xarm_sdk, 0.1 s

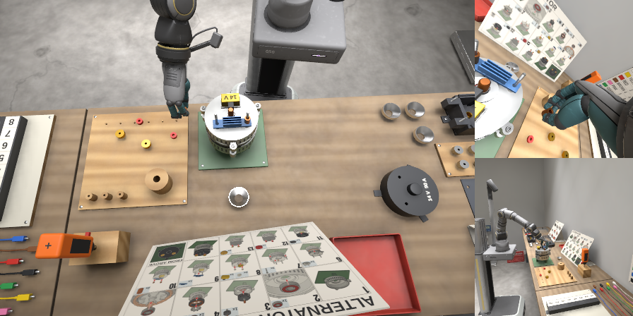R 490 -245 173, 0 0 -100, 99 -11 0, 6, tips 13 28 104, 21 46 105, 6 47 105. Base. Camera 781 -99 674, -35 -2 -94, -9 100 1
arm.set_servo_cartesian([489.5, -245.3, 172.6, 179.8, 0.1, 83.7])
arm.set_gripper_position(62)
arm.move_thumb(12.8, 28.0, 104.3)
arm.move_index(20.8, 45.7, 105.3)
arm.move_middle(5.9, 47.2, 105.3)
base.move(0.0, 0.0, 0.0)

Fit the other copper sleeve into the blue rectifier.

arm.set_servo_cartesian([497.4, -195.3, 210.6, 180.0, -0.1, 83.8])
arm.set_gripper_position(0)
arm.move_thumb(13.5, 34.6, 102.0)
arm.move_index(19.4, 41.6, 103.8)
arm.move_middle(5.5, 44.3, 103.7)
base.move(0.1, 0.1, 0.0)
